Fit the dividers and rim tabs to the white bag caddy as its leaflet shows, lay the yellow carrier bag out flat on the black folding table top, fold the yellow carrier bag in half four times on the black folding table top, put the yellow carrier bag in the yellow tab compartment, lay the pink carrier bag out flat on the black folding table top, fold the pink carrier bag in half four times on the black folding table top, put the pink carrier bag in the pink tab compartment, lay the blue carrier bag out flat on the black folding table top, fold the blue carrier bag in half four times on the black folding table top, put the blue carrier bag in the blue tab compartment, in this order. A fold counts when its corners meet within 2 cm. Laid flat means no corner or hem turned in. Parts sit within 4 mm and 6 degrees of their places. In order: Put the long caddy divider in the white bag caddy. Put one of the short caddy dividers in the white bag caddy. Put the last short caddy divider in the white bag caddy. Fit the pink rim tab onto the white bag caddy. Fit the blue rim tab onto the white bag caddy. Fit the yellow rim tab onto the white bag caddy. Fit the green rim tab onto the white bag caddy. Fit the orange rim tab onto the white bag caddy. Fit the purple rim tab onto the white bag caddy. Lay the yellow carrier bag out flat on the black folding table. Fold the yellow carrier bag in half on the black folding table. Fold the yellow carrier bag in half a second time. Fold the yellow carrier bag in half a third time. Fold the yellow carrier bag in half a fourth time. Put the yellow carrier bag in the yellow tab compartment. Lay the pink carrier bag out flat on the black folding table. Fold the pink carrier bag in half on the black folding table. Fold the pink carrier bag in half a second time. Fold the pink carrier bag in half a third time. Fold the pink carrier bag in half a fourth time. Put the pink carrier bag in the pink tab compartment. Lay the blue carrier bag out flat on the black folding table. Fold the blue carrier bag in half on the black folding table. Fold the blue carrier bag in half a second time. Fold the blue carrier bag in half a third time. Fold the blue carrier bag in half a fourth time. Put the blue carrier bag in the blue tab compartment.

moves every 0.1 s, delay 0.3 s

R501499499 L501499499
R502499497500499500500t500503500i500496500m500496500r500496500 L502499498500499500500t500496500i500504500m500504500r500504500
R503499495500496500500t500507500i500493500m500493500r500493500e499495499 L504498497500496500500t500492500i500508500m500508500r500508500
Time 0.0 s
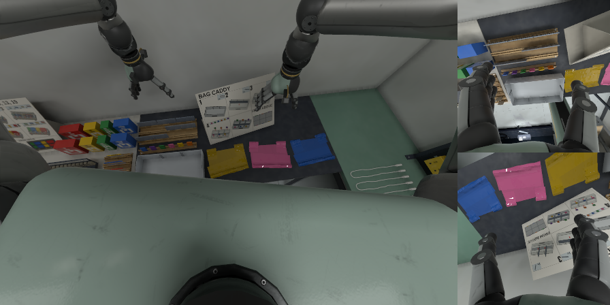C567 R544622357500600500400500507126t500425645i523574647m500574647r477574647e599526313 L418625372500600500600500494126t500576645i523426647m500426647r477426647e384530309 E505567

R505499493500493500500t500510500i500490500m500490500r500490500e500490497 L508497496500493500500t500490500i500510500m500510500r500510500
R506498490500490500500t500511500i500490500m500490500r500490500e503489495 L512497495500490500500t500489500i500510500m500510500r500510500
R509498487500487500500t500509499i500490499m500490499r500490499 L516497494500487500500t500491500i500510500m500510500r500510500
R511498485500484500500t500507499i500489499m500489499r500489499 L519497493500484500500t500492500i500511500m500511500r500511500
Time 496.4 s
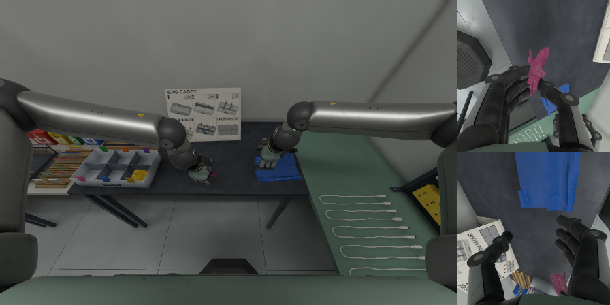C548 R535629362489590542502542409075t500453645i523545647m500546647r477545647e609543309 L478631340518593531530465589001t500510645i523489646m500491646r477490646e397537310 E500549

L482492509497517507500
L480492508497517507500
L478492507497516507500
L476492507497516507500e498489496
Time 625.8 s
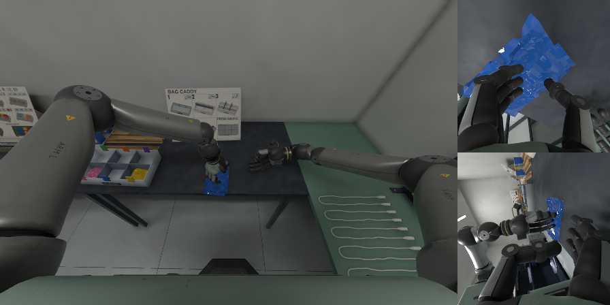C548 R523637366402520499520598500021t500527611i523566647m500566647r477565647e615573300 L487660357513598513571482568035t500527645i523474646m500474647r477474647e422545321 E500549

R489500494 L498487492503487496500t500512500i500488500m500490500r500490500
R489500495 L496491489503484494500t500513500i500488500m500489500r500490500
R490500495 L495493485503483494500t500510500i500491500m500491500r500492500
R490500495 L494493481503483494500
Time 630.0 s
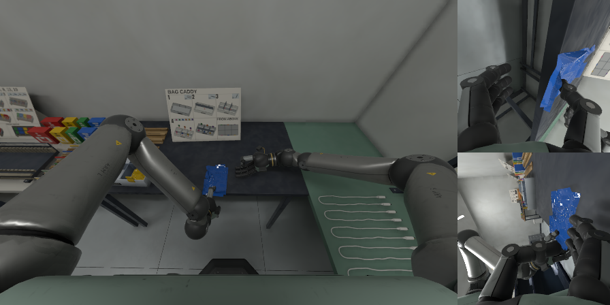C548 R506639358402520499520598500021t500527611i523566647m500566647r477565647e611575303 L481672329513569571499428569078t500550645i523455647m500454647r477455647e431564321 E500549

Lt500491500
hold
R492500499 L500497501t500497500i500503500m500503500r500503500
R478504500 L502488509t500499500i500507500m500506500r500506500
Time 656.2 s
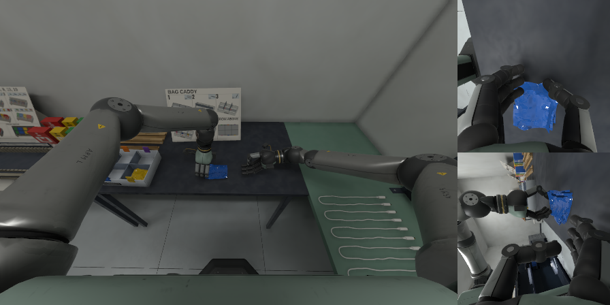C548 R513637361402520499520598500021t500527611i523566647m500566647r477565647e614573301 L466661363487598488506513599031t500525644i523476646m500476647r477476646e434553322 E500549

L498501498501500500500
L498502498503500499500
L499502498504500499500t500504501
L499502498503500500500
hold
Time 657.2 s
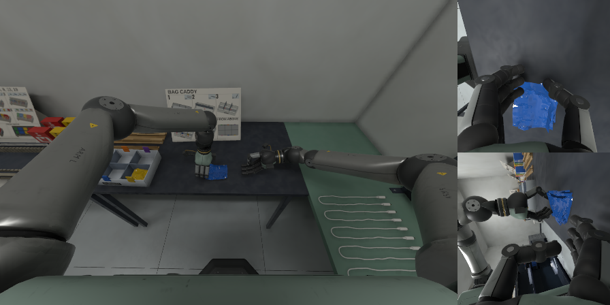C548 R513637361402520499520598500021t500527611i523566647m500566647r477565647e614573301 L466661363487599493506508600031t500525645i523476646m500476647r477476646e430552322 E500549

Lt500504501i500495500m500496500r500495500
hold
Lt500504501m500496500
Li500495500m500496500r500495500
Li500495500m500496500r500495500
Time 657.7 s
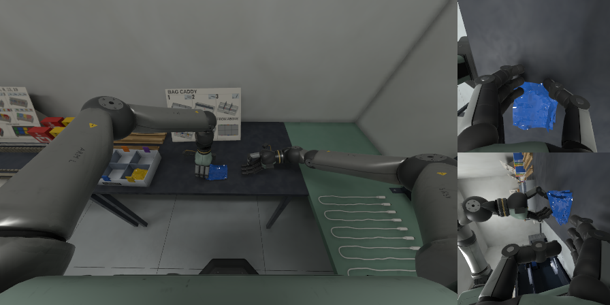C548 R513637361402520499520598500021t500527611i523566647m500566647r477565647e614573301 L466661362487599493506508600032t500525645i523475646m500475647r477475646e430552322 E500549

Li500495500m500496500r500495500
Li500495500m500496500r500495500
Lm500496500r500495500
Lm500496500
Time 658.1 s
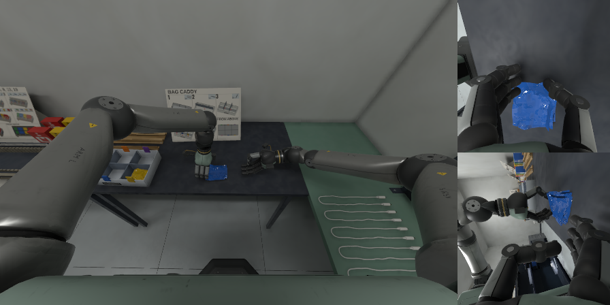C548 R513637361402520499520598500021t500527611i523566647m500566647r477565647e614573301 L466661362487599493506508600037t500525645i523470646m500471647r477470646e430552322 E500549

Lm500496500
Lm500496500
hold
Li500499500
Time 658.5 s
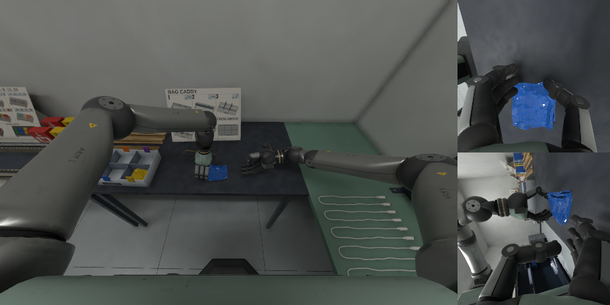C548 R513637361402520499520598500021t500527611i523566647m500566647r477565647e614573301 L466661362487599493506508600041t500525645i523465646m500467647r477464646e430552322 E500549

L499501499501500500500
L499502499502500500500
L499502499503500499500
L499502498503500499500
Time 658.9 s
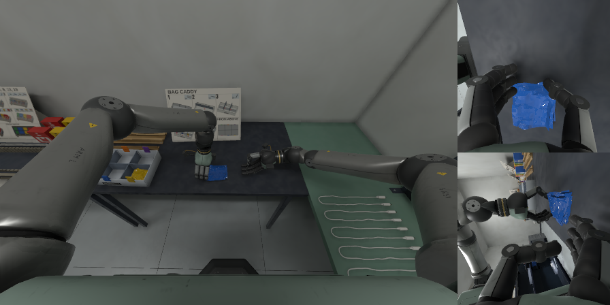C548 R513637361402520499520598500021t500527611i523566647m500566647r477565647e614573301 L466661362487599493506507600045t500525645i523465646m500463647r477463646e430552322 E500549

L499502499502500500500
hold
Lr500499501
hold
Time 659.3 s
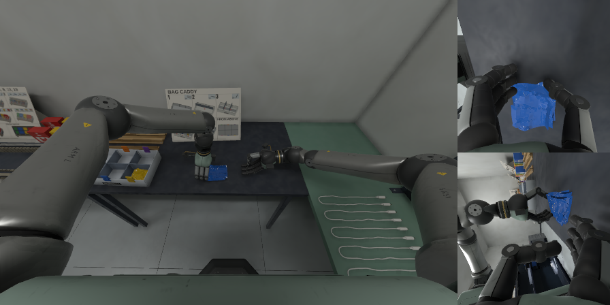C548 R513637361402520499520598500021t500527611i523566647m500566647r477565647e614573301 L466662362488599498506503600046t500526645i523464646m500463647r477463646e427551322 E500549

Lr500500501
L498500499
L498498499500500500500
L497495499499500500500
L498492499
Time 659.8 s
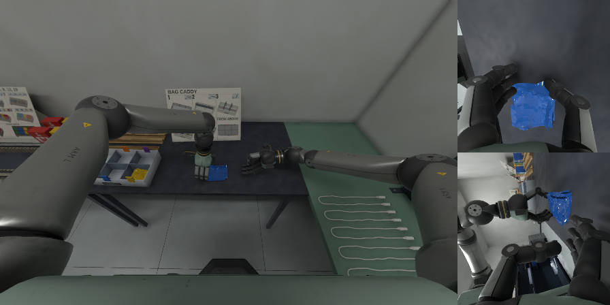C548 R513637361402520499520598500021t500527611i523566647m500566647r477565647e614573301 L466661363488599498506503600047t500527645i523464646m500463647r477462646e427551322 E500549

L499490499499500500500
L500493499
L499497499
L499499499
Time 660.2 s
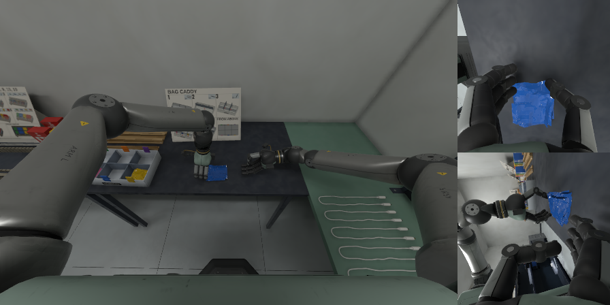C548 R513637361402520499520598500021t500527611i523566647m500566647r477565647e614573301 L465659362488599497506504600049t500529646i523464646m500463647r477462647e427550321 E500549

hold
L500496499500501499500
L500492499
L501489500500502498500
L503490500500502498500
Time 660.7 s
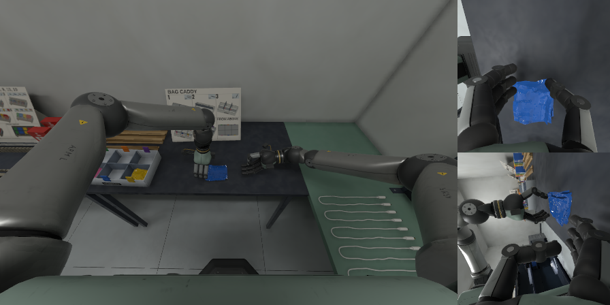C548 R513637361402520499520598500021t500527611i523566647m500566647r477565647e614573301 L466658362488599496506505600049t500529646i523464646m500463647r477462647e427549321 E500549

L505492501500502498500
L507495501501502498500
L509496501502502498500
L510497501502501498500
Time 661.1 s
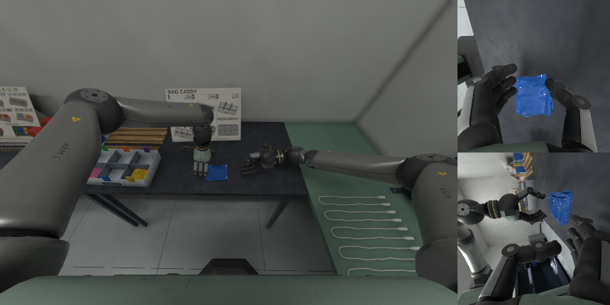C548 R513637361402520499520598500021t500527611i523566647m500566647r477565647e614573301 L467654363490599496509505599049t500529646i523464646m500463647r477462647e425547321 E500549

L513498502502501497500
L513499502502502498500
L508499501502501499500
hold
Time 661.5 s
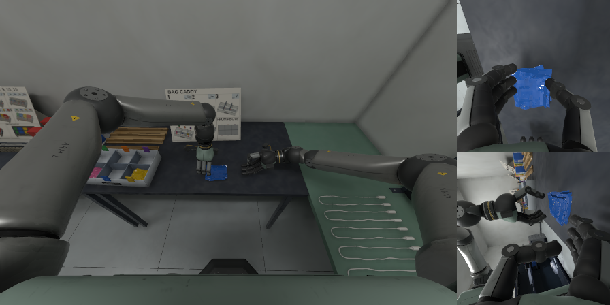C548 R513637361402520499520598500021t500527611i523566647m500566647r477565647e614573301 L471653364493600499511502599049t500529646i523464646m500463647r477462647e426546321 E500549

L499499499
hold
L500499499500502499500t500498499i500502500m500502500r500502499
L505498499502507498500i500505500m500506500r500506499
L509498499504512497500i500509500m500509500r500509500
